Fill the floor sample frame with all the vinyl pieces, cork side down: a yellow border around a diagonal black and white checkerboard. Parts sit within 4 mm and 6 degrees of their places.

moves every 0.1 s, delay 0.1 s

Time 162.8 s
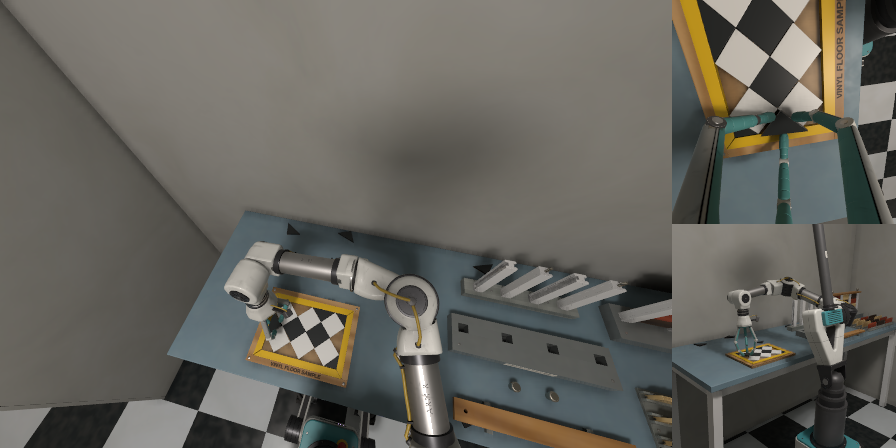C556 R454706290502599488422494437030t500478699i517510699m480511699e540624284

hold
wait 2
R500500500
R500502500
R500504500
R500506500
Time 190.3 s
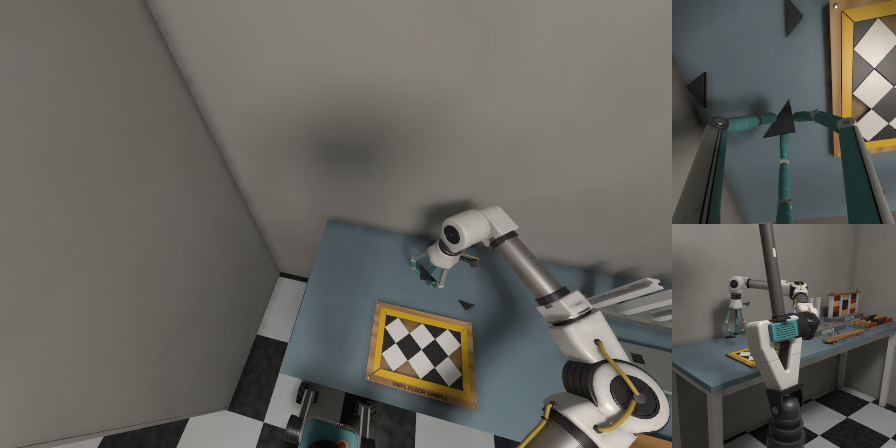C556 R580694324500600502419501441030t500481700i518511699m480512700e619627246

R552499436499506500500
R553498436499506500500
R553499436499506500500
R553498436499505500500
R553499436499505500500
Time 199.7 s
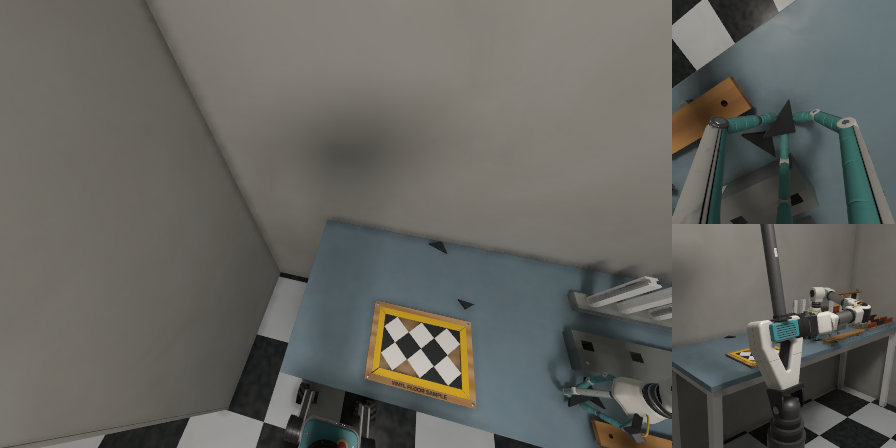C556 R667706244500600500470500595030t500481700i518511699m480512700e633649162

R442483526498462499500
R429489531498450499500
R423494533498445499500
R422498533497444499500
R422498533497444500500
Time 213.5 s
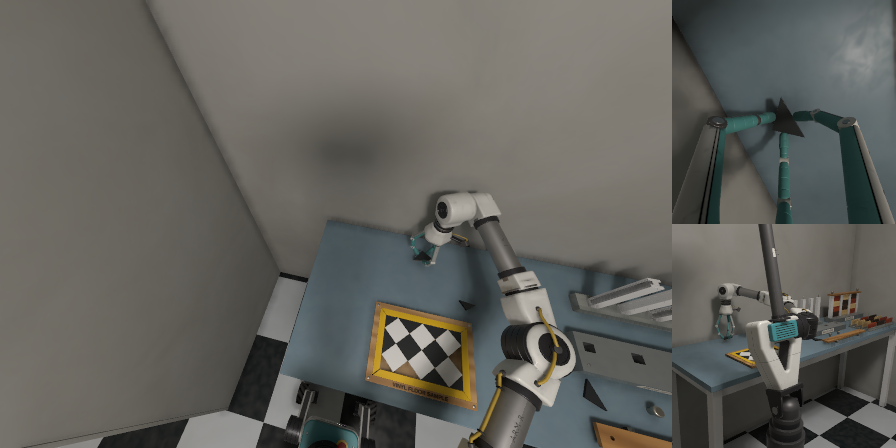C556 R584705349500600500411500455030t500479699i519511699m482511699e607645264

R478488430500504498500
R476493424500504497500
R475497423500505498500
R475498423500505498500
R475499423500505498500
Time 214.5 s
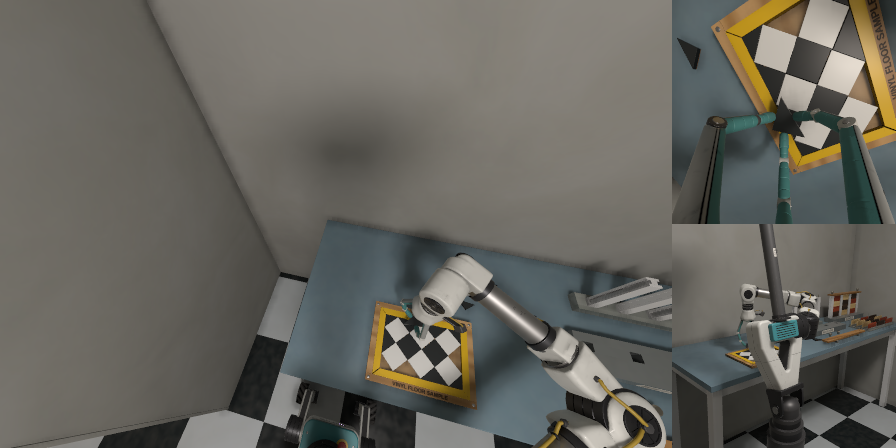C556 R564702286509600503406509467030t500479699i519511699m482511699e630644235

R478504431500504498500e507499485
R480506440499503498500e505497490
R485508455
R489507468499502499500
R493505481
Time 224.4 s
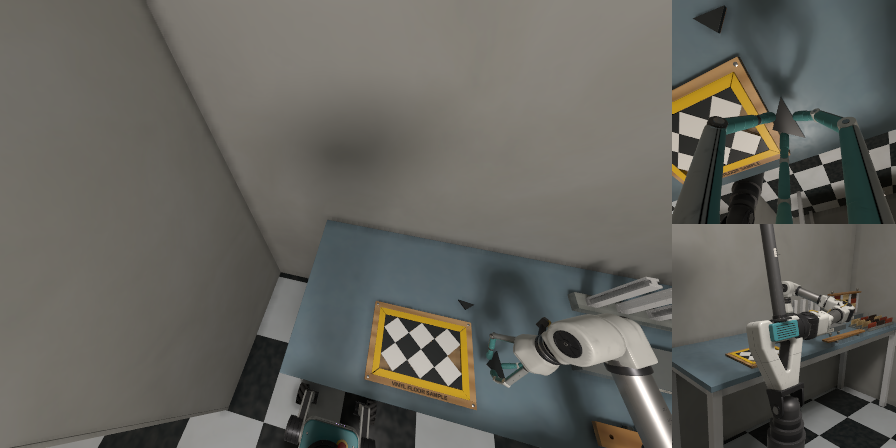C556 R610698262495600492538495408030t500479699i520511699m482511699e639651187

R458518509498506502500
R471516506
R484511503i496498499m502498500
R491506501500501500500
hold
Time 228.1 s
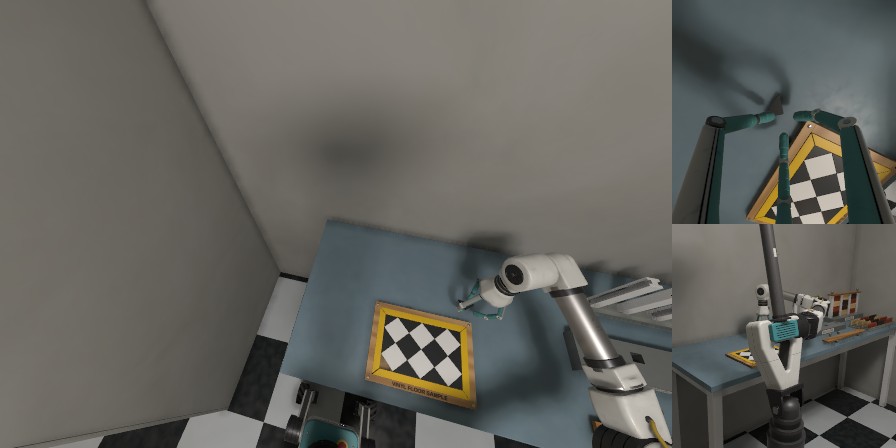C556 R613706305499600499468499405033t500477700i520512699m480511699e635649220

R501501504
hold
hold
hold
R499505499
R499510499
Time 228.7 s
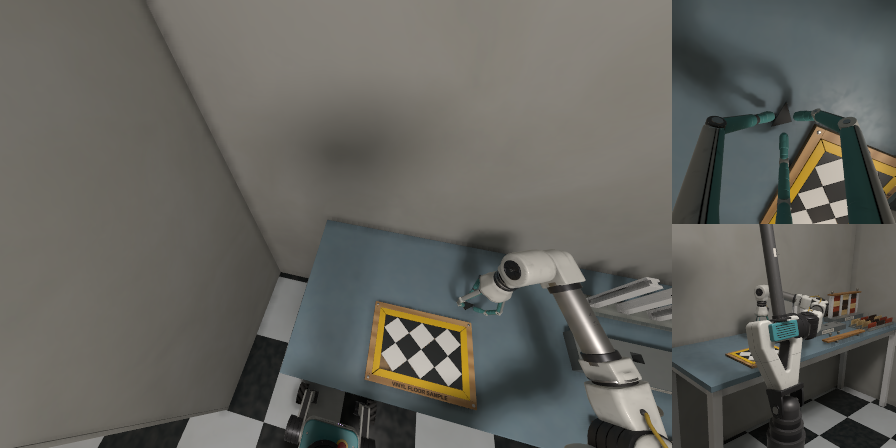C556 R614707307500600500465500406033t500477700i520512699m480511699e635649221

R499514499
R499513500501500499500
R499509499
R499505499t500503500i498499500m502499500
Rt500505500i496498500m504498500
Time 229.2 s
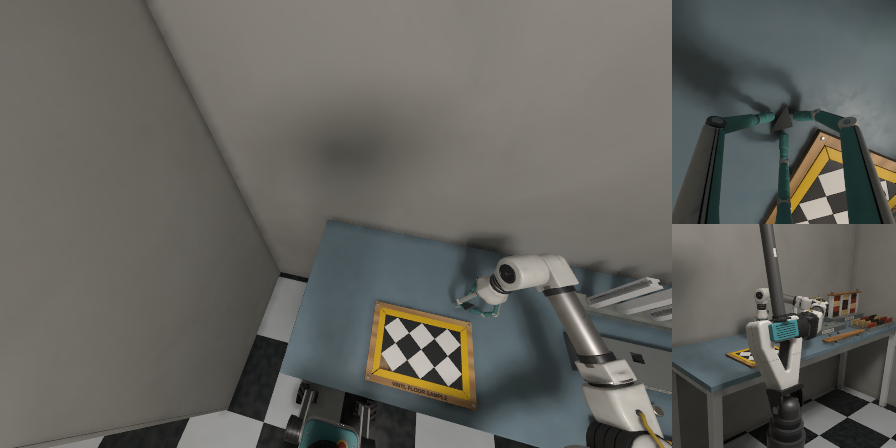C556 R614712307500600500465500406033t500477700i520512699m480511699e636651220

R498498500t500505500i496498500m504498500
Rt500505500i496498500m504498500
R499498500t500505500i496498500m504498500
R499499499t500505500i496497500m504498500
Rt500502499i498498499m502498499
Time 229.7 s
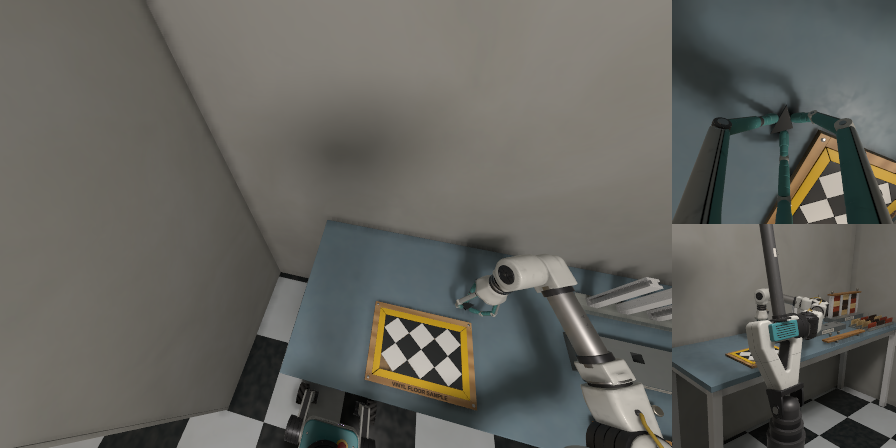C556 R614713307500600501465501406021t500484700i515509700m485509700e636651220

Rt500503498i497497498m503497498
hold
Rt500503499i497498499m503498499
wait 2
R499490499
R497482499
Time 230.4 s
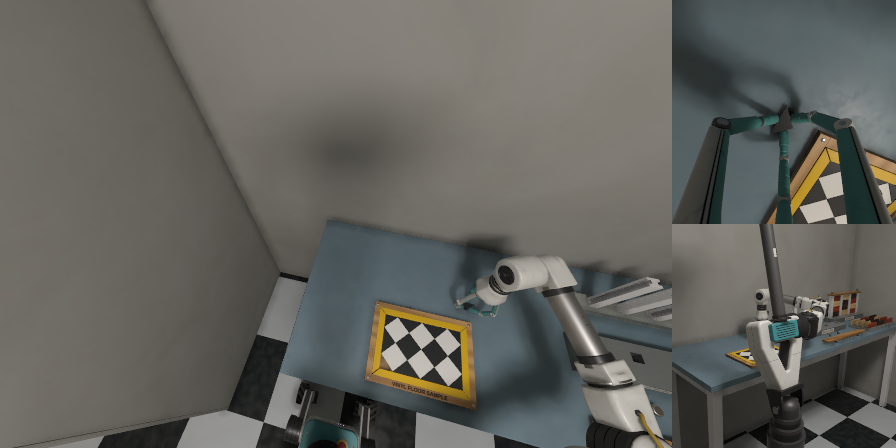C556 R614713307500600500465501406021t500484699i515509699m485508699e636651220

R491475495500501500500
R482474490500503501500
R464477479501508501500e502493492
R447481469501513502500e503494488
R434488461501517503500
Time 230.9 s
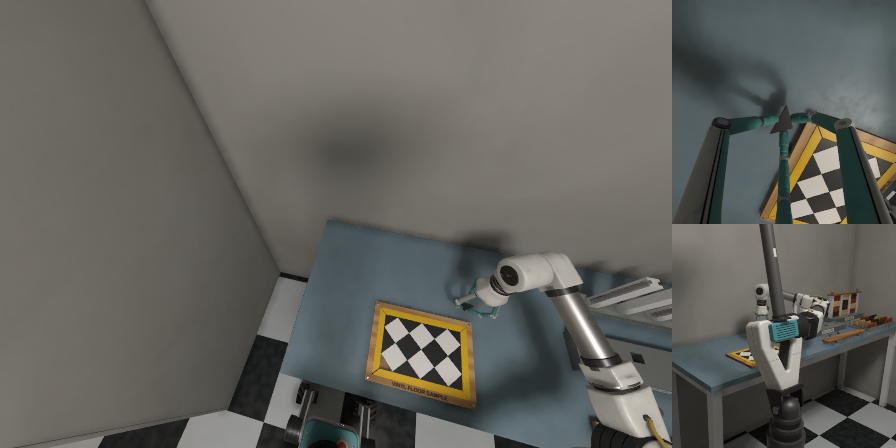C556 R604703301499600502458501409021t500484699i515509699m485509699e636648218

R430493458501519504500
R429497457501519504500
R428499457501519505500
R427499458501519505500
R428499458501519505500e497496510
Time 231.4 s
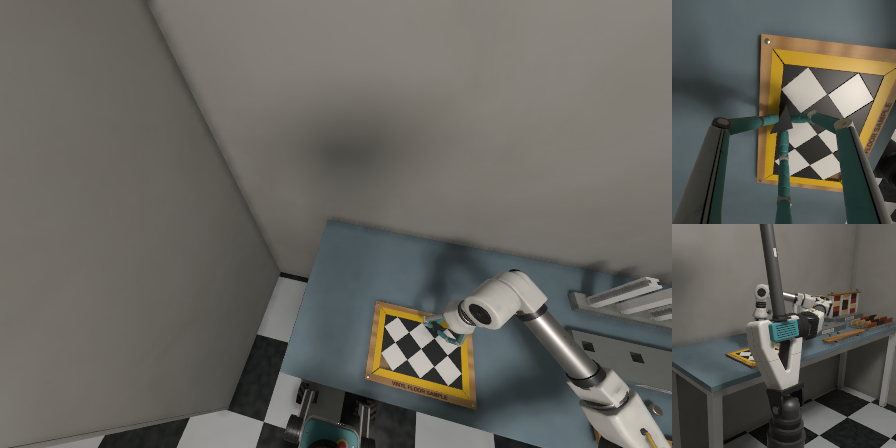C556 R577702286496600505437501422021t500484699i515509699m485509699e637648217

R428500458500519505500e495493517
R429501458500518505500
R435504461500517505500
R444507467500515504500
R458509475500512504500
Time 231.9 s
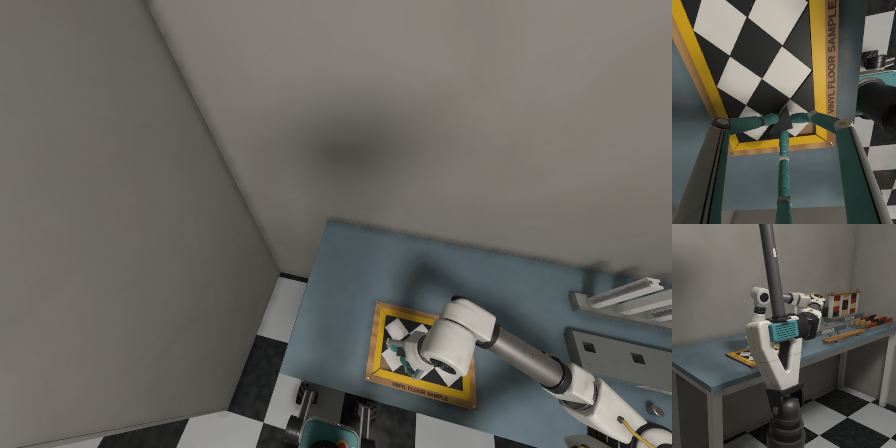C556 R546703268491599509418498443021t500484699i515509699m485508699e633644228

R470509482499508503500
R482507489
R490504494
hold
hold
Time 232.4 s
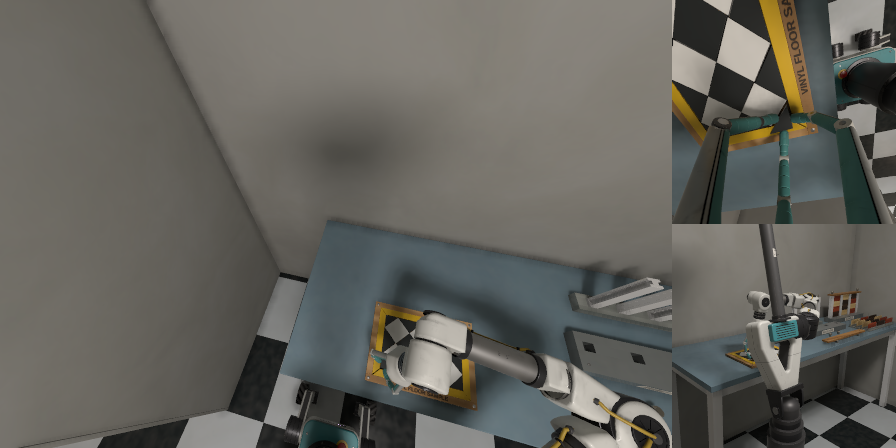C556 R538706263489599509414495449021t500484699i515509699m485508699e630644234

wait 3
R498500500
R498502500
R499503500
R499504499
R501502497
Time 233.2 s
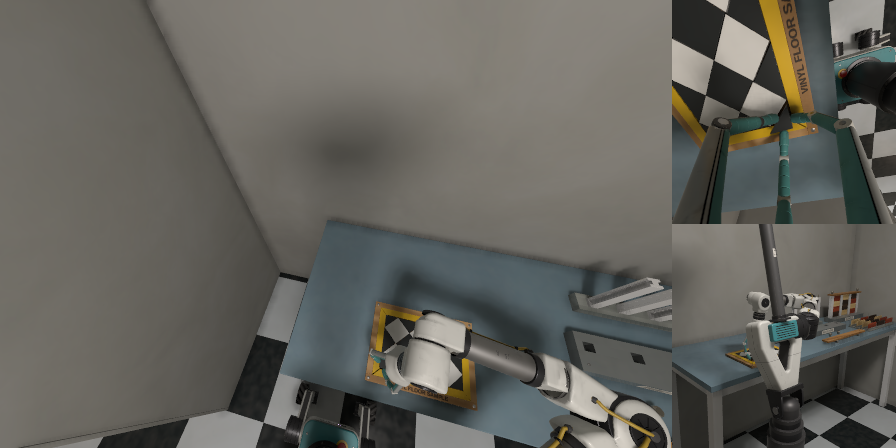C556 R538707263489599508414495449021t500484699i515509699m485508699e630645234

R503501496
hold
Rt500502499i498498499m503499499
Rt500501500i499499500m501500500
R499498499t500499500i501500500m499500500
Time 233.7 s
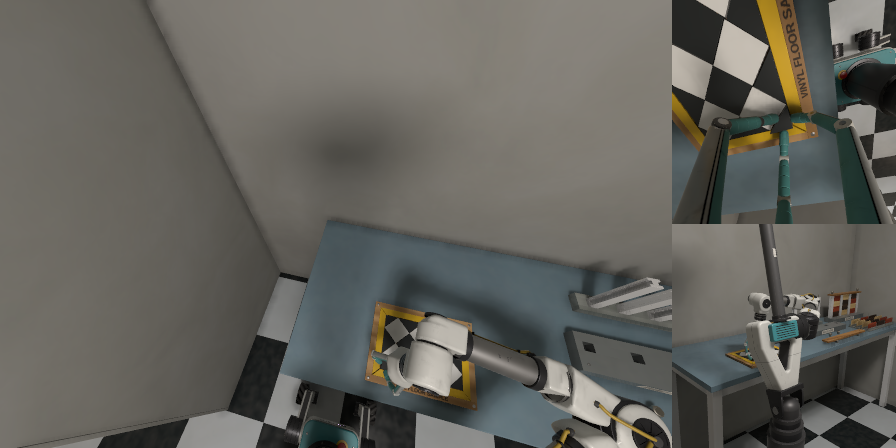C556 R539708262489599508414495449021t500484699i515509699m485509699e631645233

R499497499t500499500i501501500m498500500
Rt500498500i502501500m498501500
hold
Rt500498500
hold
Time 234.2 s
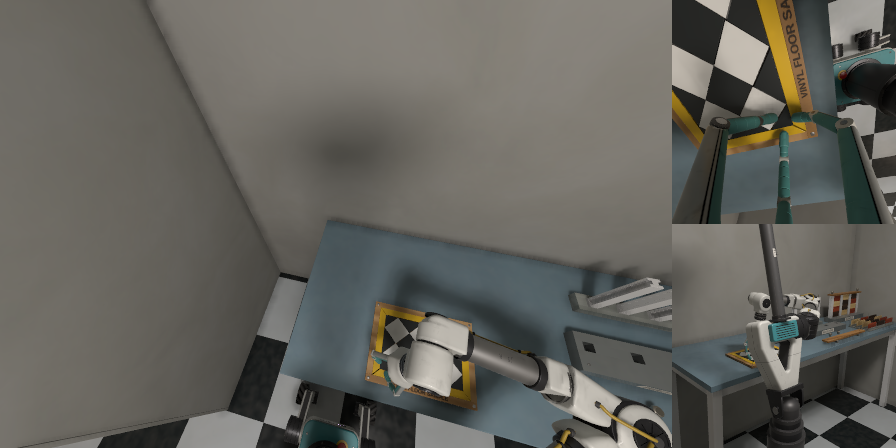C556 R539707262489599508414495449025t500482699i517510699m483510699e631645233

Rt500499500
R498495499
R498488499
R500479499500501500500
R504471499500502500500e504489488
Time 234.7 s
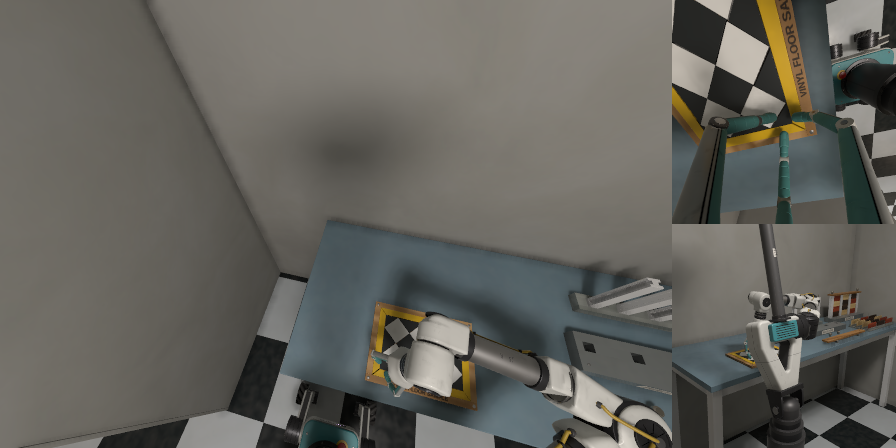C556 R539705262489599508414495449027t500481699i517510699m483510699e631644233

R517465499499507500500t500494500i505503500m495503500e510488473
R534459498498514500500t500488500i510505500m490506500
R552462496498521500500t500484500i514507500m486508500
R566473495497524500500t500484500i515508500m485508500
R574486495497525500500t500484500i515509500m485508500
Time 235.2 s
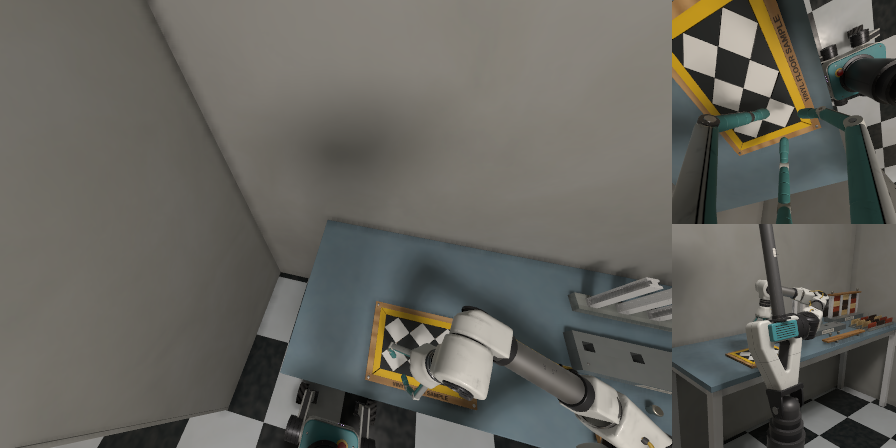C556 R555690262490599508405493469061t500463699i532518700m468518699e637641215

R578494495496526499500t500484500i515509500m485508500
R578498495496526498500t500484500i514509500m485509500
R578499495496526498500t500484500i514508500m485509500
R577499495496526498500t500484500i515508500m485509500
R578498496496526497500t500483500i515508500m486508500
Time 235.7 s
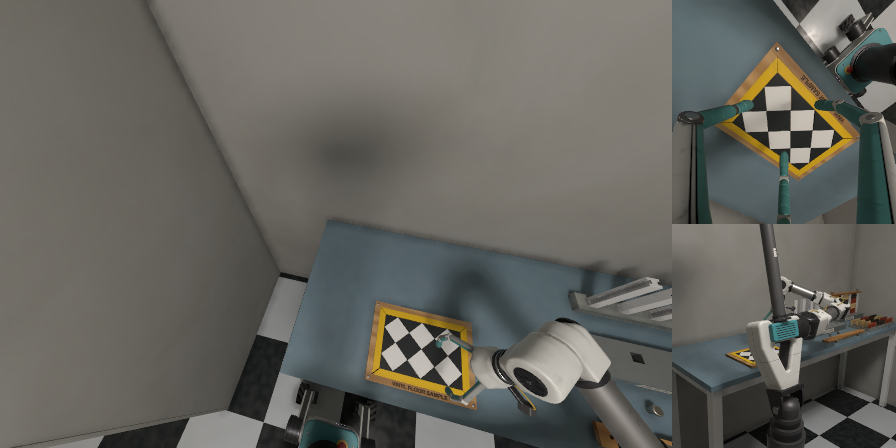C556 R585689260493600506400493503111t500438700i553531700m446531700e639648192

R578498496496525497500t500483500i515509500m486508500
R578498496496525497500t500484500i514509500m486508500
R574499495497524497500t500484500i514509500m485509500
R566499495497522496500t500486500i512507500m487508500
R553499497498518496500
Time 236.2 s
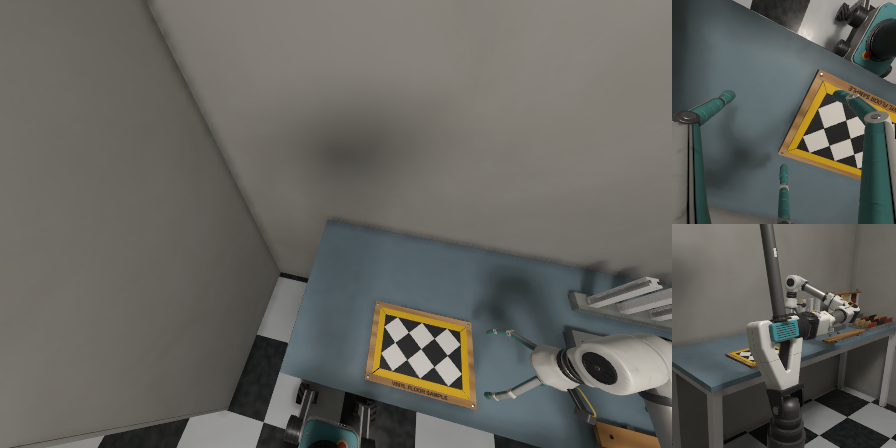C556 R618689258497600502408496539169t500409700i579546700m421546700e638651178

R539499498498513497500i503501500m498501500
R526499499499508498500
R514498499
R506498499
R501498499
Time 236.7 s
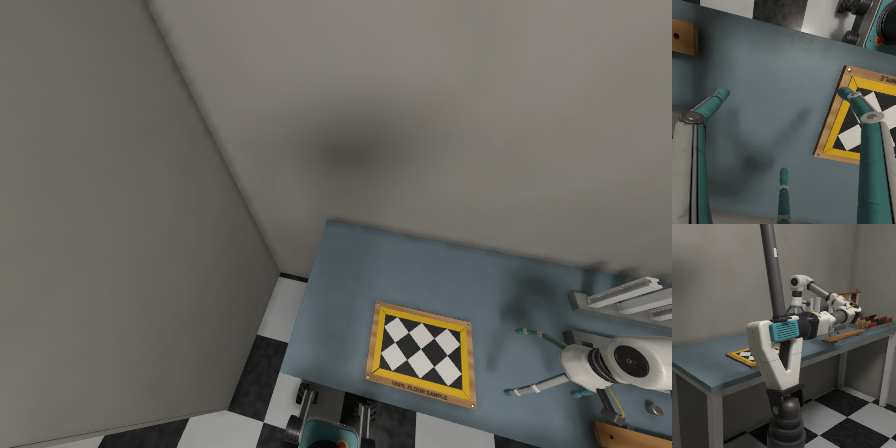C556 R633689257499600500415499552175t500403700i584548700m417548700e638651176

hold
hold
hold
hold
hold
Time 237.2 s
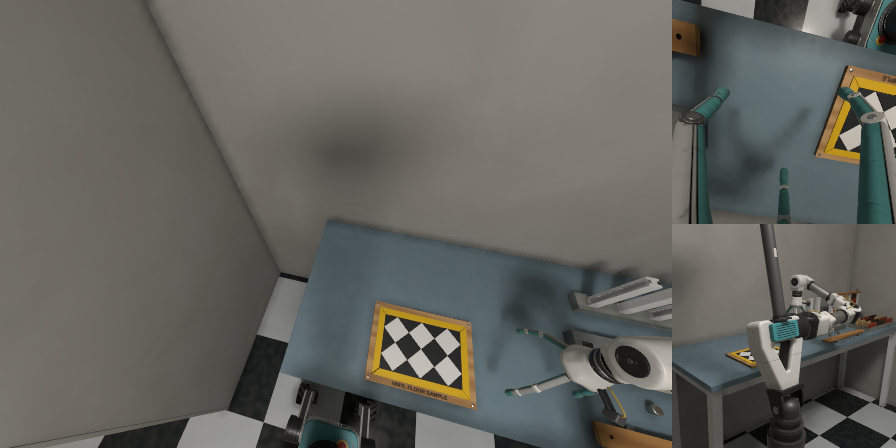C556 R633689257500600500415500552175t500403700i584548700m417548700e638651175

hold
hold
hold
hold
hold
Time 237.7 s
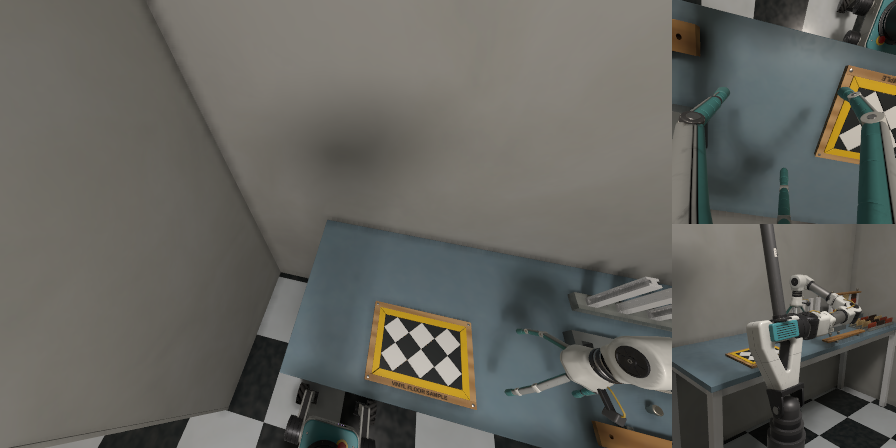C556 R633689257500600500415500552175t500403700i584548700m417548700e638651175

done
